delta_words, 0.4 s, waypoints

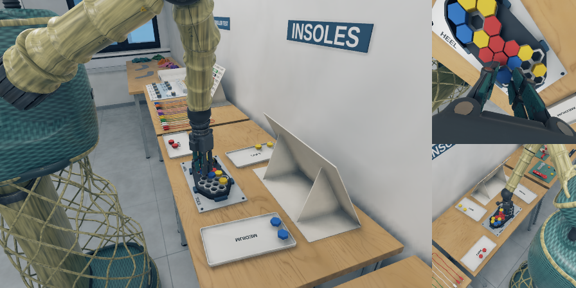R -74 550 838, 0 100 -1, 74 -1 -67, 29. Base. Camera 641, -2 47 88, 100 4 0

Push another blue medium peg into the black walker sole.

R down 3 close 11 B500500500
